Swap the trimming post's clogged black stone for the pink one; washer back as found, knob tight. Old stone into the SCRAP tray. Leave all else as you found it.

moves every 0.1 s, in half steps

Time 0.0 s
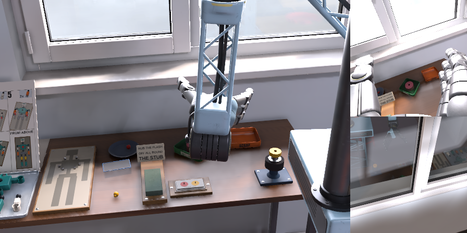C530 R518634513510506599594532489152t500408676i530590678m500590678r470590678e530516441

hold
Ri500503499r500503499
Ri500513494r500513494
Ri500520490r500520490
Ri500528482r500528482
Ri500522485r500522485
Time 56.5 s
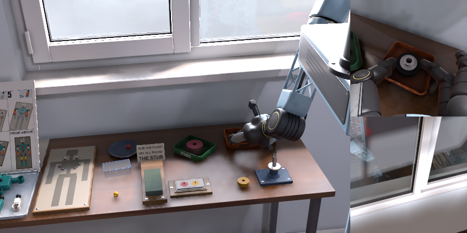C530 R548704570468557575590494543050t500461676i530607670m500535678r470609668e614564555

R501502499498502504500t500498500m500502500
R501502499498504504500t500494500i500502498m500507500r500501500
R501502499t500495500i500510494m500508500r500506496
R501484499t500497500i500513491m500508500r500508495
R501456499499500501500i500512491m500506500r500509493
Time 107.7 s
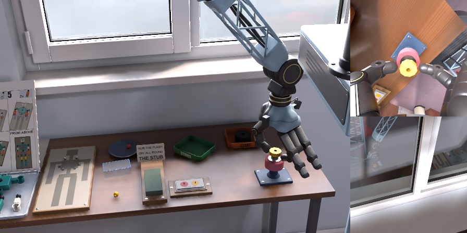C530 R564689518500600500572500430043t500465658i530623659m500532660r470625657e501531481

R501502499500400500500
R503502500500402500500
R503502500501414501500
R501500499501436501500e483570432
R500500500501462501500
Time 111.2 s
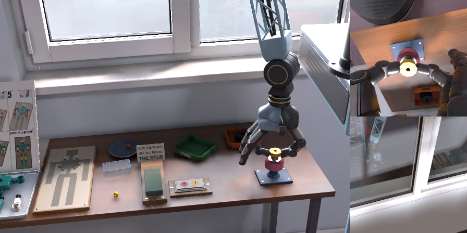C530 R564690518500600500401500512026t500473658i530595676m500523660r470596676e543507526

R500500497500606500500
R500500497500606500500
R500500497500608500500
R499502496500608500500
R499502496499606501500
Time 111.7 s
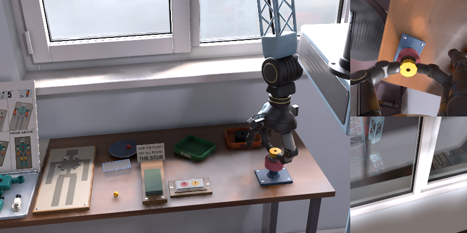C530 R564690518501600500468500595026t500473658i530595676m500523659r470594676e556507534

R499500496499606501500
R499502496500608500500
R499502496500608500500
R499500496500606500500
R499500499500606500500m500475487
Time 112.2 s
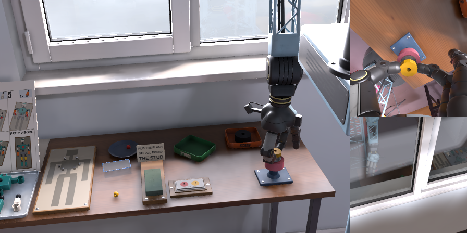C530 R564690517500600500555500584026t500474658i530595676m500524660r470594676e572508542

R499500499500606500500
R499500499500606500500
R499500499500608500500
R499500499500608500500e596536530
R499500499500606500500
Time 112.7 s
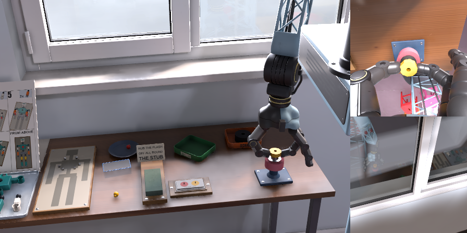C530 R564690517500600500599500488026t500474658i530595676m500524660r470594676e594514550

R500500500500606500500
R500500500500608500500
R500500500501608501500
R500500500501606501500
R500500500500602500500
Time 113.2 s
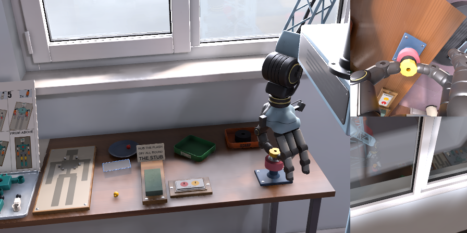C530 R564690517500600500543500410026t500474658i530595676m500523660r470594676e624529555

R500500500500586500500
R500498500500562500500
R503498500501538501500t500513494m500477487
hold
R501498499500504500500
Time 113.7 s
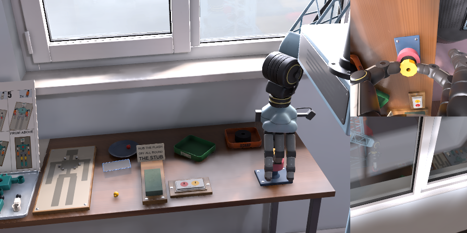C530 R564690517500600500495500400026t500474658i530595676m500524660r470594676e637539554

hold
hold
R503498500500526500500
R503498500500556500500
R503498500500580500500
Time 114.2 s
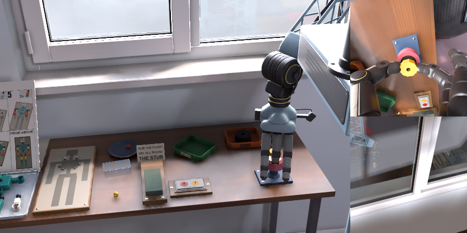C530 R564690517500600500476500403026t500474658i530595676m500523660r470594676e641542554

R503498500500590500500
R501498501500580500500
R500498500501558501500
R500498500501532501500
Rt500514493m500474486
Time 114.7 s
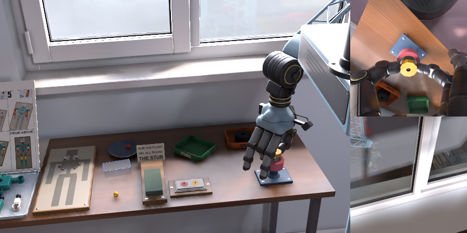C530 R564690517500600500427500432028t500473658i530595676m500524660r470594676e653554550

hold
R501500501500504500500
Rt500511495m500480490
R500498500500504500500t500504498m500492497
Rt500499500m500499500
R501500501500502500500m500500501
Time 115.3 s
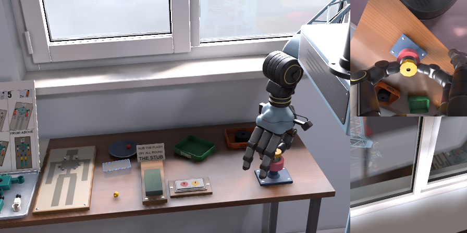C530 R564690517500600500427500432030t500471658i530595676m500525660r470594676e653554550

Rt500499500m500500499
R500500500m500500499
R500500500500500500500t500497500i500502499m500502499r500502499
Rt500493500i500511494m500506499r500512494
R500494500t500489502i500517491m500510501r500517491
R500470500t500489507i500517490m500512507r500521488
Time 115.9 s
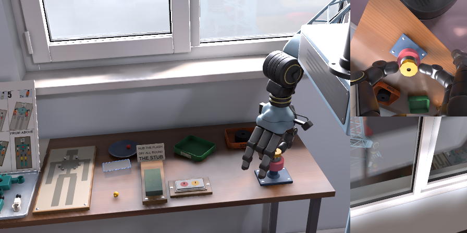C530 R564690517500600500427500432042t500466659i530604672m500532660r470603672e653554550

R501444499500502500500t500490511i500515490m500510511r500518488
R505422490t500491514i500514490m500506513r500513491
R510412478500502500500t500490512m500510512r500508493
R516410464t500490507i500507495m500511507r500505496
R524416455t500489503m500512504
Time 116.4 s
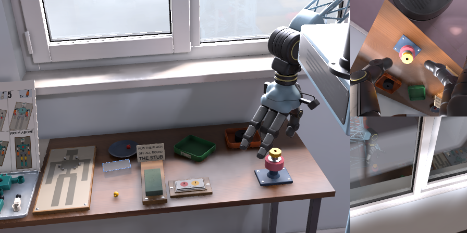C530 R566670513499600500426500433075t500450675i530624658m500549677r470623658e657538549

R522432456t500489500i500501499m500511501
R516452467m500509500e515472490
R508476485t500494500i500502498e509484495
R502494496t500497500e499498499
R499500499m500501500
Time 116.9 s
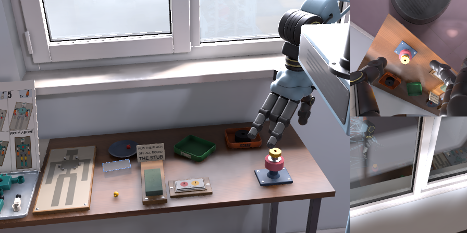C530 R570659506500600500426500433099t500438676i530622659m500560678r470625657e661530547

Ri500503497
hold
hold
hold
hold
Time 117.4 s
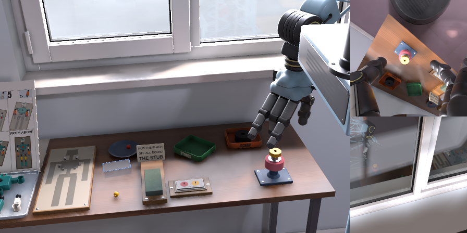C530 R570659506500600500426500433100t500437676i530622659m500561678r470625657e661530547

hold
hold
hold
hold
hold
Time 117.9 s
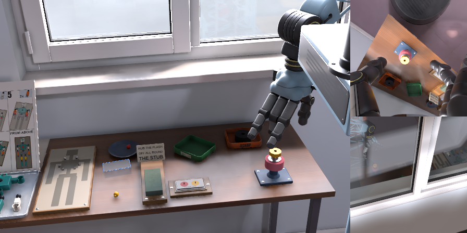C530 R570659506500600500426500433100t500437676i530622659m500561678r470625657e661530547

done
